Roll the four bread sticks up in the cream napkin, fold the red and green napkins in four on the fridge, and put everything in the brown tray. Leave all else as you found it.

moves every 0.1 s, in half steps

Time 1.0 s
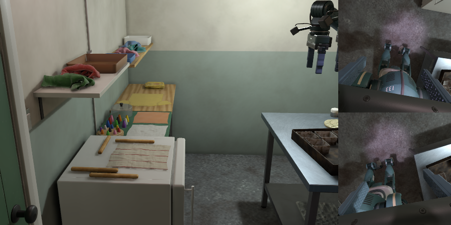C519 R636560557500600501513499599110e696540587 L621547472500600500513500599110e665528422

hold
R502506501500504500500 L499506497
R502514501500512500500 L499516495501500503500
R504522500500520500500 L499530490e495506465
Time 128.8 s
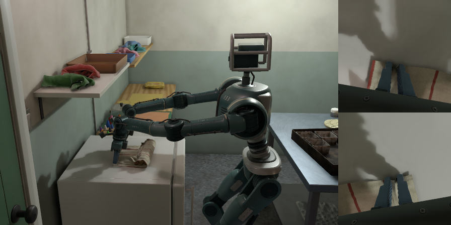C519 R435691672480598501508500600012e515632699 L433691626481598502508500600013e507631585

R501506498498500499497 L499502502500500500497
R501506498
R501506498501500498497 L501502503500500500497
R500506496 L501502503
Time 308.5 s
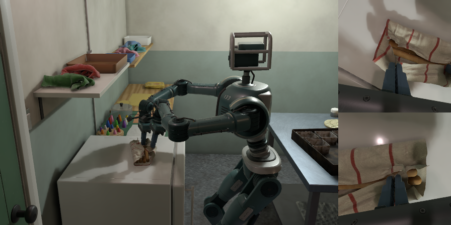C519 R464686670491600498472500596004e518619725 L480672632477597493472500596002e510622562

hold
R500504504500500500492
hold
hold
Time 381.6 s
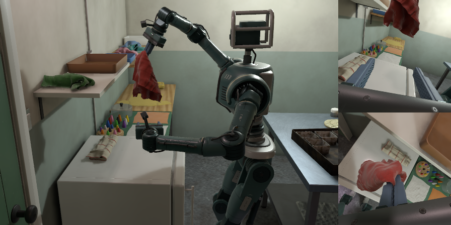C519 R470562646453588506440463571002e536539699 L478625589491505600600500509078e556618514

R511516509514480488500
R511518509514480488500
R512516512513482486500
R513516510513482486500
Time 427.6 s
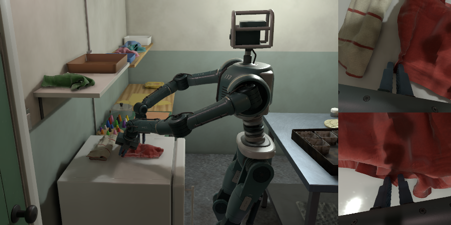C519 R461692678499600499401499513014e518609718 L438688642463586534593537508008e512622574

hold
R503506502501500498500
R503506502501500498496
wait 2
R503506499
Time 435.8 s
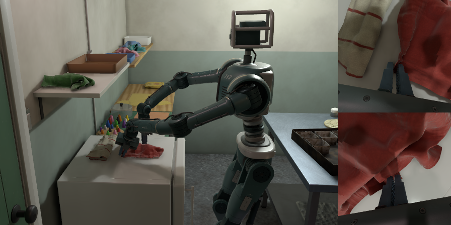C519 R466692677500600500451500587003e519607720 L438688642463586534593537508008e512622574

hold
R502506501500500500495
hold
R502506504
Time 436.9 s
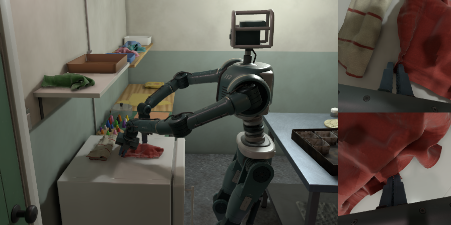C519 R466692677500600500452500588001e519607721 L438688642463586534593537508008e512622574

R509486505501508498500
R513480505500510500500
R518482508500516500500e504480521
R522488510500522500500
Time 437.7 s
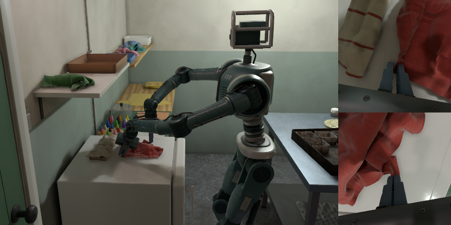C519 R476686681500600500478500597001e522601731 L438688642463587534593536508008e512622574

R536498510501522498500
R534500509500520500500
R533500508500516500500e511490520
R533500508500514500500e509488517
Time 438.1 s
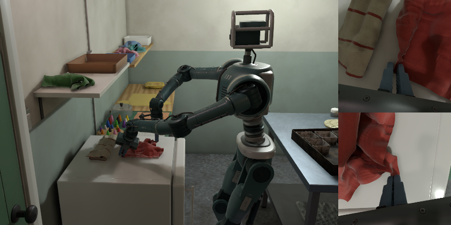C519 R484686683500600500492500600001e525600736 L438688642463587534593536508008e512622574

R530500504500514500500
R528502503499514497500
R521502503499510497500
R515502502500506500500
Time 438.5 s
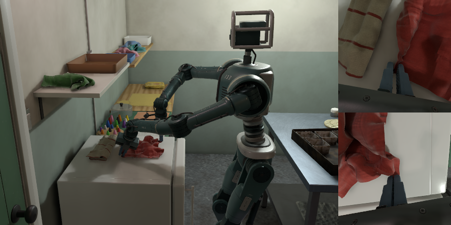C519 R489686684501600500502500600001e527599740 L438688643463587534593536508008e512622574

R509502501
R502500501500502500500
R500500500
hold
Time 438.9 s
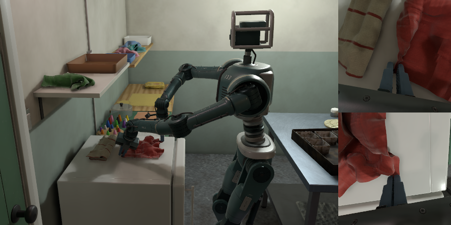C519 R490687684500600500503500600001e527599740 L438688642463587534593536508008e512622574

hold
hold
R504502505
R508502510
R514502515500502500500
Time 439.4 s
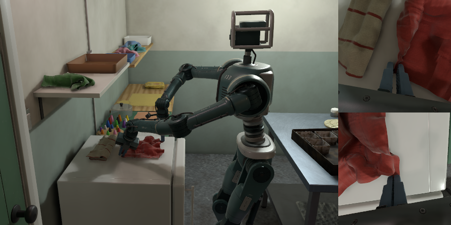C519 R491687685500600500503500600001e528599741 L438688642463587534593536508008e512622574

R515502518
R516502521500502500500
R517502519500504500500
R518502520
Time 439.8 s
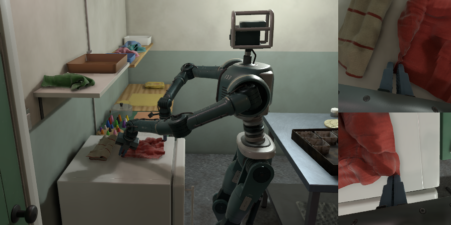C519 R495687689500600500505500600001e531599745 L438688643463587534593536508008e512622574

R517502519500502500500
R511502516
R510502511500502500500
hold
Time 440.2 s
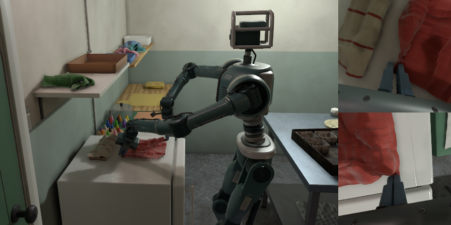C519 R498688693500600500506500600001e534599748 L438688642463587534593536508008e512622574

hold
R500500500
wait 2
L498500496
L494500494
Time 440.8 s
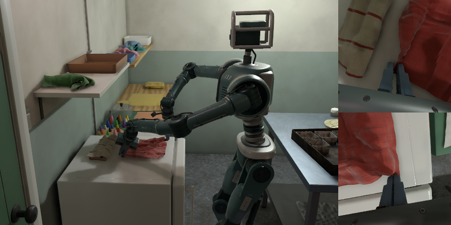C519 R498688693500600500507500600001e534599749 L438688642463587534593537508008e512622573

L493502491e498492499
L493502491
L491500488
L491502488
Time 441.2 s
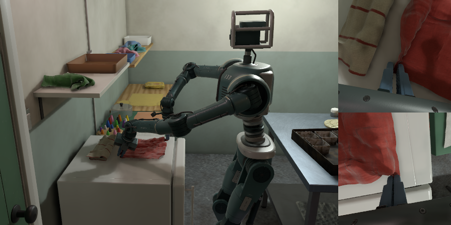C519 R498688693500600500507500600001e534599749 L436688640463586534593537508008e512621573

L491502488
L492502490
L493502491
L494500494
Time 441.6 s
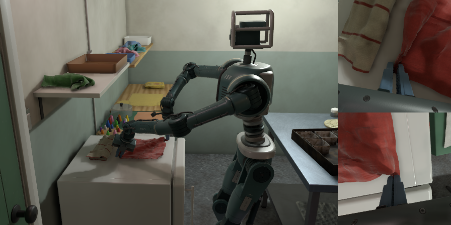C519 R498688693500600500507500600001e534599749 L435688638463587534593536508008e512621573

hold
hold
L500500500
hold
L500500500500500500510
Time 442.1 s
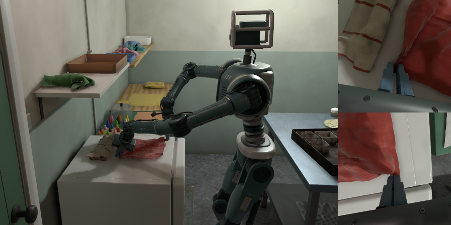C519 R498688693500600500507500600001e534599749 L434688638463587534593536508008e512621574

L500502500
L500502500500500500508
L500502500
L496504500500500500507
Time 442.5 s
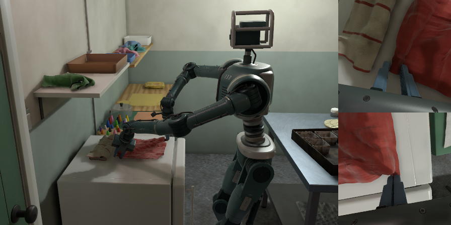C519 R498688693500600500507500600001e534599749 L434688638463586534593537508027e512622574

L488504500
L482508499500500500505
L479506500
L482500499498500499504
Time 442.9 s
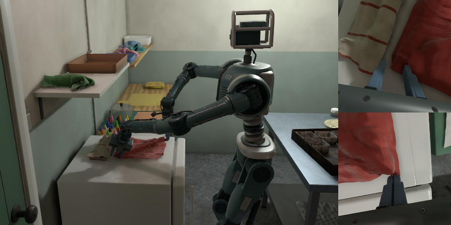C519 R498688693500600500507500600001e534599749 L431688638463586535593537508038e511621578

L485486498498498499500
L491470499500492500506
L502454501500482496500
L513448501499470490507
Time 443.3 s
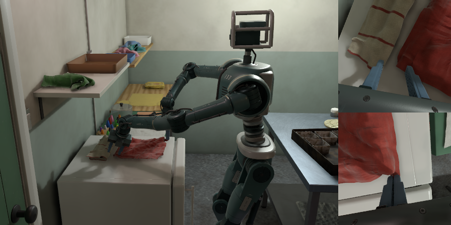C519 R498688693500600500507500600001e534599749 L430681638463588531593534516048e510618577

L523446504497464489500
L532444505497464489506
L536446505500464488500e494464483
L539450504499464486508e493464491
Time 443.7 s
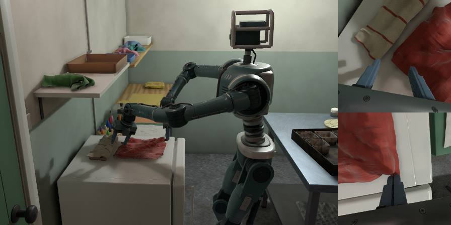C519 R498688693500600500507500600001e534599749 L437669638463591519587527540061e508611574

L542456504500464484500e492468498
L545458503501466482507e495474497
L547458502498466483500
L555458502498466483508
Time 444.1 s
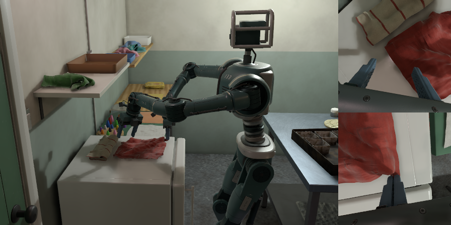C519 R498688693500600500507500600001e534598748 L447660639471595510577517562077e507605573

L558460504501466482500
L562460501499466481508
L566460502499466481500
L569464501498466483507
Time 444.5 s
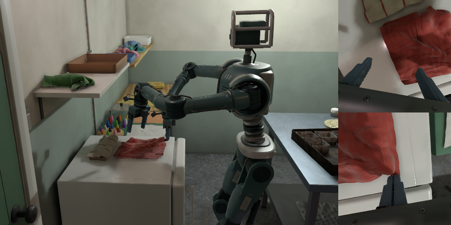C519 R498688693500600500507500600001e534598748 L461651639481598504560508579093e507601571

L573466501498466483500
L573468501500466484503e500488493
L561476503501474487500e501488491
L544482500500482488500
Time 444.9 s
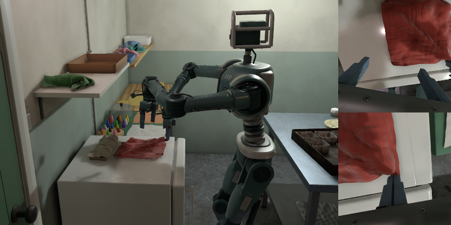C519 R498688693500600500507500600001e534599748 L475645640491600501543503590098e507599569

L523492500500490493500
hold
hold
hold
L504506500500496500493
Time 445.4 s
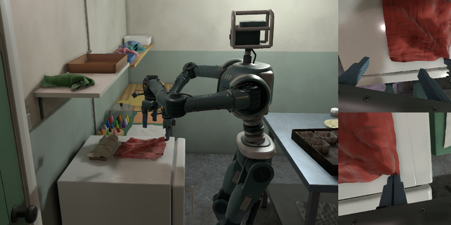C519 R498688693500600500507500600001e534599749 L476644640493600501540502592098e507599569

L509512501502492501500
L514520499502488501492
L518524497502484501500
L521524496501482503492
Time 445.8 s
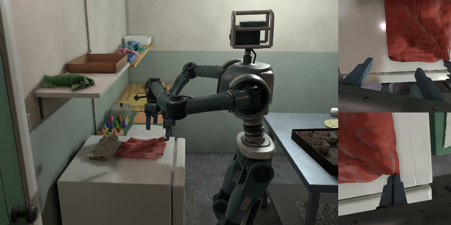C519 R498688693500600500507500600001e534599749 L479648639492600501532501595085e508601568

L520524498501480503500
L520526498502480501492
L520526498502482501500
L521526496502482501492
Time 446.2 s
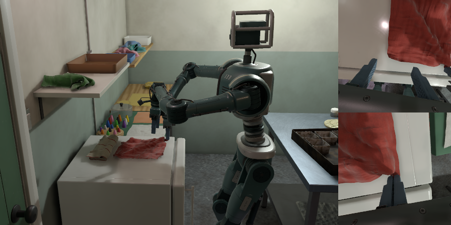C519 R498688693500600500507500600001e534599749 L484654639491600501518501598069e509604566

L521526496502482501500
L515520497502486501492
L510512499502490501500
L504506500500496500492
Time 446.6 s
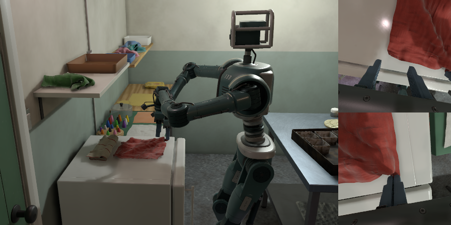C519 R498688693500600500507500600001e534599749 L487658638490599501507500600053e509607564

hold
L500500500500500500492
hold
L500500500500500500491
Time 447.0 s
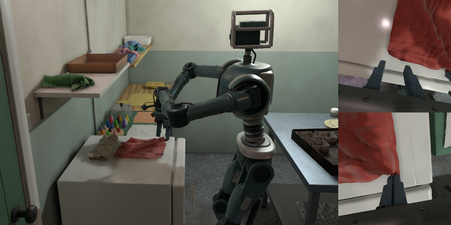C519 R498688693500600500507500600001e534599748 L487658638490599501506500600037e509608564

hold
L501502503
L504518509
L507536520499500497500
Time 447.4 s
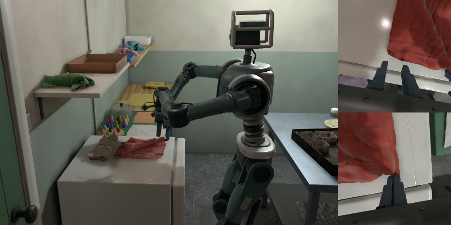C519 R498688693500600500507500600001e534599748 L488660639490599501507500600028e509608565

L509556528500502496500
L510566534499502495500e500528535
L512568535500502493500e501528538
L510562534501502494500
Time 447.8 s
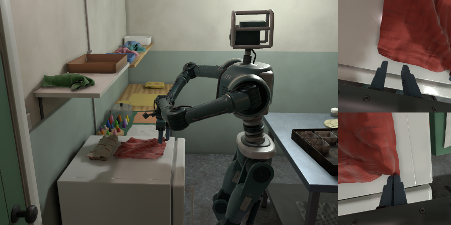C519 R498688693500600500507500600001e534599748 L490673646494600500508500600028e509614572

L509558528500502496500
L508548521500504496500
L507540516500504493500
L504534509
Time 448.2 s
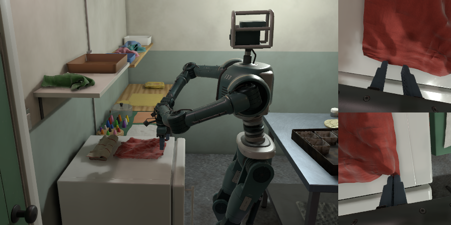C519 R498688693500600500507500600001e534599749 L491683651499600500510500600028e511620578

L502528504499500497500
L500522500
L500520500
L500518500
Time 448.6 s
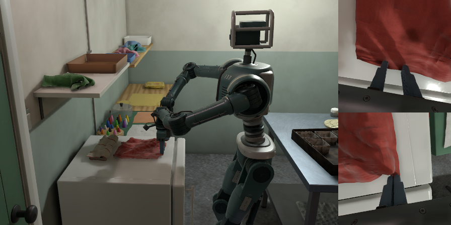C519 R498688693500600500507500600001e534599749 L492689651500600500510500600028e512623580

L500514500
L500510500
L500506500
hold
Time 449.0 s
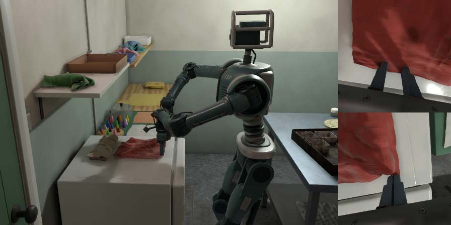C519 R498688693500600500507500600001e534599749 L491691651500600500510500600028e512624580

hold
hold
L500504500
L500506500
hold
hold
L500506500500500500497
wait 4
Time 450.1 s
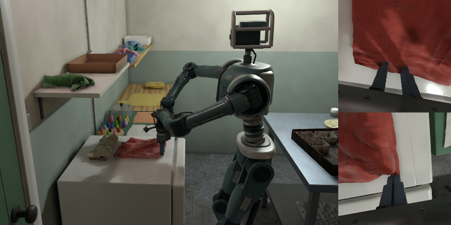C519 R498688693500600500507500600001e534599749 L491691652500600500510500600025e512624580

hold
L500506500500500500497
L502506501500500500497
hold
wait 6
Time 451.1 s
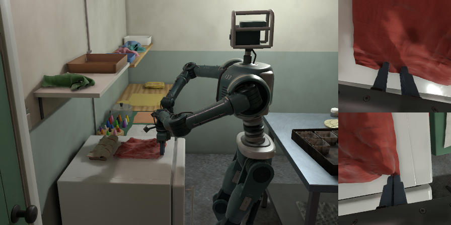C519 R498688693500600500507500600001e534599749 L491691652499600500510500600022e512624580

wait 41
L500506500501500498496
hold
L502506501
hold
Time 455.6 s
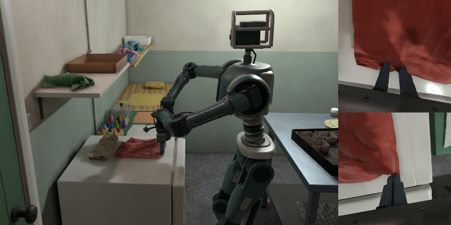C519 R498688693500600500507500600001e534599749 L492691652500600500510500600019e512624580

L502506501500500500497
hold
hold
hold
L501506503500500500496
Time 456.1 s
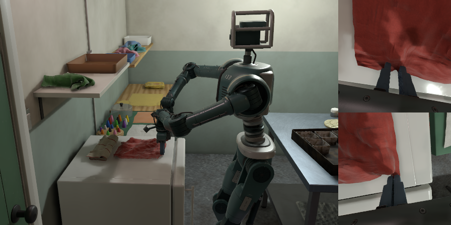C519 R498688693500600500507500600001e534599749 L492691652500600500510500600013e512624580

hold
hold
hold
L500506500500500500497
hold
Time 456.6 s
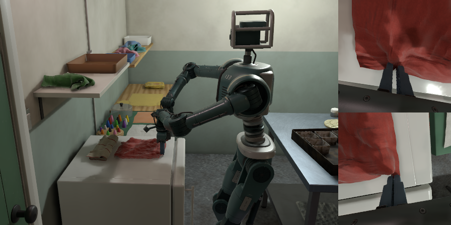C519 R498688693500600500507500600001e534599749 L492691652499600500510500600009e512624580

hold
hold
L500506500500500500497
L502506501
L502506501499500497506
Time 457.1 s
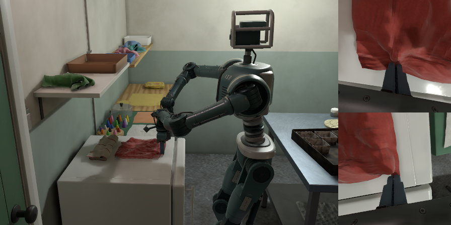C519 R498688693500600500507500600001e534599749 L492691652499600500510500600002e512624580

hold
L500506500500500500500
hold
L500506500500500500497
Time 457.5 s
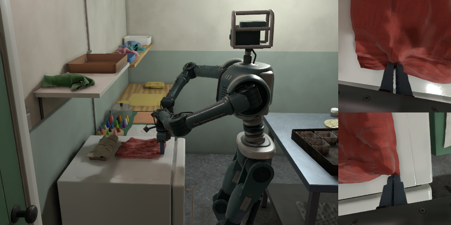C519 R498688693500600500507500600001e534599749 L492691653500600500510500600006e512624581

hold
hold
L501506498500500500507
hold
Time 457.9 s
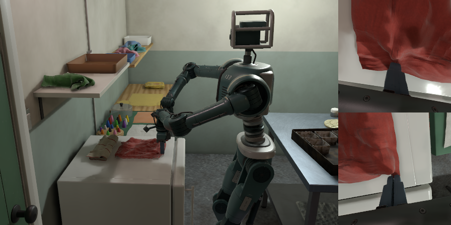C519 R498688693500600500507500600001e534599749 L492691653500600500510500600000e512624581

hold
L500506500498500499495
hold
hold
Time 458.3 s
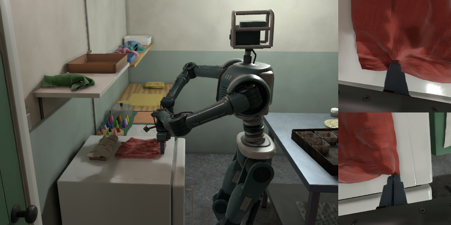C519 R498688693500600500507500600001e534599749 L492691653500600500510500600000e512624581

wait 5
L500502500
L500498500
L500492500
L501486498502500501510
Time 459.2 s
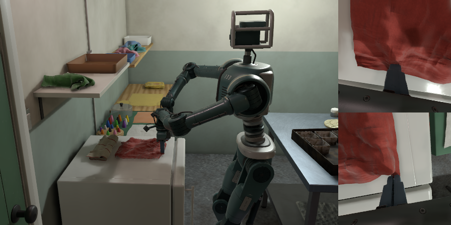C519 R498688693500600500507500600001e534599749 L492690653500600500510500600000e512624581

L499484495502494501500
L496486491500488500519e496488491
L493488484500484500500
L492488474500484500512
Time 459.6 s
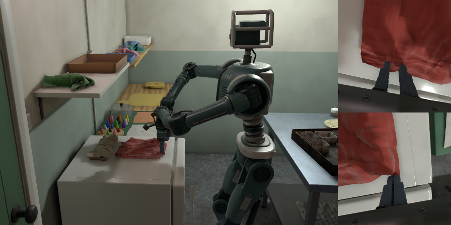C519 R498688693500600500507500600001e534598748 L491687650499600500501500600023e511622579

L488488465500484500500
L488488461500484500505
L490492466500486500500
L492494474498490499500
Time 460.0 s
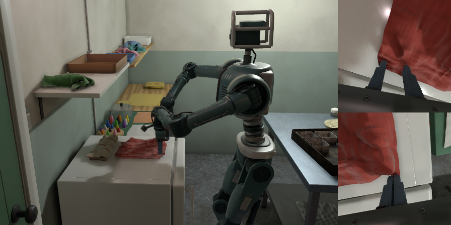C519 R498688693500600500507500600001e534598748 L489685643499600500490499600033e512621572

hold
L498500496
hold
hold
L503502499500508500500
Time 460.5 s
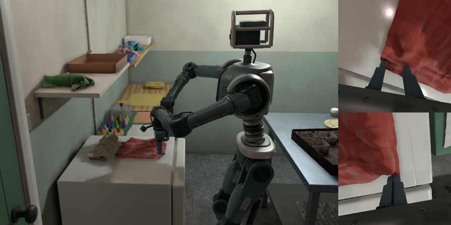C519 R498688693500600500507500600001e534598748 L488685642500600500489500599033e512621571

L504504500500518500500
L507508500500526500500
L509510501500532500497
L507510500500534500500
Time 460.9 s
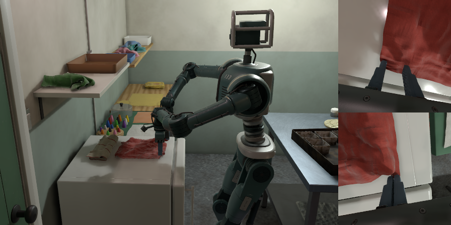C519 R498688693500600500507500600001e534598748 L489686642500600500507500600030e512621570

L505510499501534498500
L505512499501534498500
L503512499500532500500e498494499
L502510501500524500500
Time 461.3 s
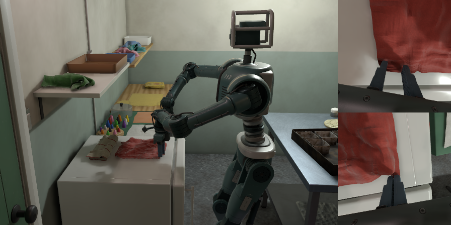C519 R498688693500600500507500600001e534598748 L490689641500600500532500595030e512621570

L500510500500512500500
L500512500
L500512500
L502510501500500500500
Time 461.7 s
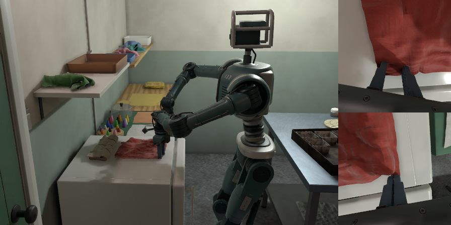C519 R498688693500600500507500600001e534598748 L490691641500600500537500593030e512621571

L500508500
hold
hold
L500506500500500500497
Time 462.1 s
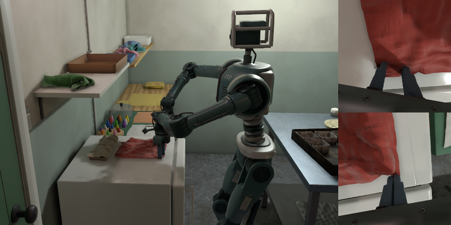C519 R498688693500600500507500600001e534598748 L490691642500600500537500593029e512622571

hold
hold
hold
L500506500500500500497
L500506500500500500497
